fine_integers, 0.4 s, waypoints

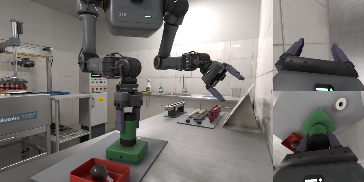R 383 -78 115, 0 0 -100, -49 87 0, 57. L 415 301 253, 81 11 -58, -54 -26 -80, 94. Base. Camera 957 -158 282, -98 18 -7, 18 98 1
38274,-7813,11536,7879,-30394,36,5742,41480,30072,25328,-18989,13685,-8687,9400,0,0,0

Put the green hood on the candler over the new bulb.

38272,-7813,11326,-5752,-30862,30,4764,41467,30113,25302,-18986,13684,-8689,9400,-2,-4,-1
